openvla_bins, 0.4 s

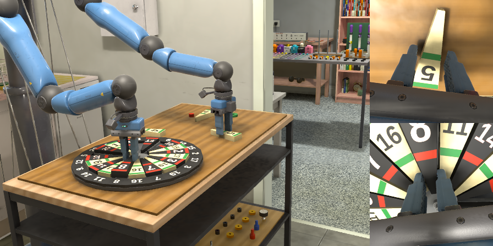R -171 105 1438, 5 96 29, -97 -2 23, 20. L 148 25 1728, 5 96 29, 67 -24 70, 42. Base. Camera 569, -5 -96 -29

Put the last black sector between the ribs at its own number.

129 131 129 128 128 128 37 128 131 129 128 128 128 115 128 128 128
